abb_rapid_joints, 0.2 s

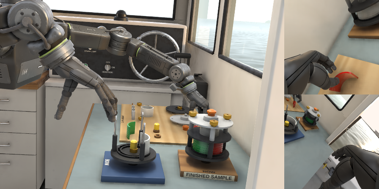R joints 130 100 -112 111 95 -72 -7, 423 -440 269, 0 1 -100, 94 34 0, 81, tips 13 -10 103, 18 89 104, 3 90 105, -11 90 102, -24 88 86. L joints 86 36 -108 61 93 -33 6, 687 240 76, 0 0 -100, -94 34 0, 17, tips 12 -24 104, 20 -54 106, 6 -54 105, -8 -34 56, -18 -32 50. Torso joints 775. Base. Camera 596 -1068 467, -10 97 -23, 99 12 7
T_ROB_R: MoveAbsJ [130.5,99.5,-112.0,111.0,95.2,-72.2,-6.9], vmax, fine, tool0;
T_ROB_R: g_MoveTo 80.6;
T_ROB_R: Set_thumb [12.5,-10.4,103.3];
T_ROB_R: Set_index [17.7,89.0,104.3];
T_ROB_R: Set_middle [3.3,89.6,105.3];
T_ROB_R: Set_ring [-10.5,89.9,102.2];
T_ROB_R: Set_little [-23.7,87.8,85.8];
T_ROB_L: MoveAbsJ [85.8,36.3,-108.1,60.6,93.4,-33.2,6.2], vmax, fine, tool0;
T_ROB_L: g_MoveTo 17.5;
T_ROB_L: Set_thumb [12.3,-24.3,104.4];
T_ROB_L: Set_index [19.8,-54.5,105.5];
T_ROB_L: Set_middle [5.8,-54.3,105.0];
T_ROB_L: Set_ring [-8.1,-33.5,55.6];
T_ROB_L: Set_little [-17.8,-32.4,49.7];
Set_torso [775.0];
Set_base [0.0,0.0,0.0];

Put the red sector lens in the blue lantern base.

T_ROB_L: MoveAbsJ [83.2,35.2,-107.8,58.3,93.2,-31.4,5.4], vmax, fine, tool0;
T_ROB_L: g_MoveTo 9.4;
T_ROB_L: Set_thumb [12.3,-29.3,104.4];
T_ROB_L: Set_index [19.8,-48.5,105.5];
T_ROB_L: Set_middle [5.8,-49.3,105.0];
T_ROB_L: Set_ring [-8.2,-33.5,55.7];
T_ROB_L: Set_little [-17.6,-32.4,49.5];
Set_base [0.1,0.0,0.0];
